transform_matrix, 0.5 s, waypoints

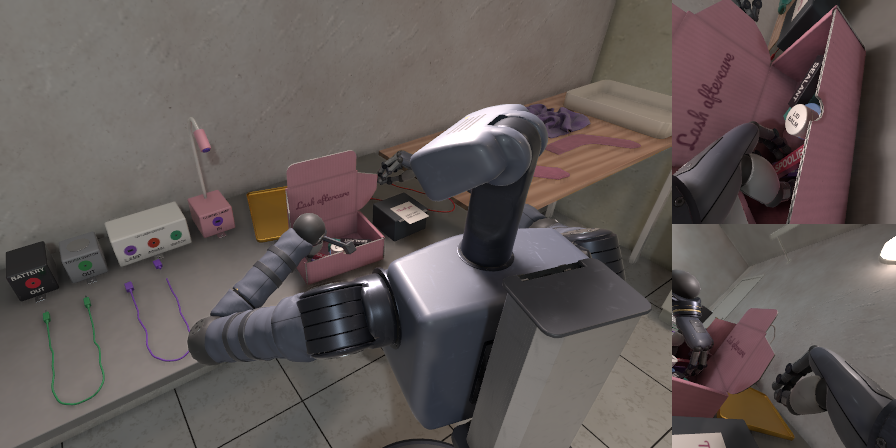R 660 -81 946, 25 78 -57, 18 54 82, 0, tips 15 41 124, 24 50 125, 6 50 125, -10 40 60, -21 40 55. L 539 170 820, 22 23 -95, -85 52 -7, 38, tips 14 -20 125, 24 -74 126, 6 -73 126, -10 -40 66, -21 -39 60. Base. Camera -374 340 1588, 78 -21 -58, -28 -96 -2
right matrix: -0.950 0.181 0.254 0.660 0.311 0.543 0.780 -0.081 0.003 0.820 -0.573 0.946; gripper: 0.000; thumb: 0.015 0.041 0.124; index: 0.024 0.050 0.125; middle: 0.006 0.050 0.125; ring: -0.010 0.040 0.060; little: -0.021 0.040 0.055
left matrix: -0.475 -0.852 0.220 0.539 -0.822 0.519 0.234 0.170 -0.314 -0.069 -0.947 0.820; gripper: 0.038; thumb: 0.014 -0.020 0.125; index: 0.024 -0.074 0.126; middle: 0.006 -0.073 0.126; ring: -0.010 -0.040 0.066; little: -0.021 -0.039 0.060
base: 0.000 0.000 0.000

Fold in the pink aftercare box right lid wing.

right matrix: -0.949 0.181 0.258 0.665 0.315 0.545 0.777 -0.035 0.001 0.819 -0.574 0.946; thumb: 0.015 0.044 0.124; index: 0.024 0.048 0.125; middle: 0.006 0.048 0.124; ring: -0.010 0.041 0.060; little: -0.021 0.040 0.056
left matrix: -0.470 -0.853 0.226 0.539 -0.825 0.515 0.231 0.170 -0.314 -0.079 -0.946 0.813; thumb: 0.016 -0.020 0.124; index: 0.024 -0.073 0.125
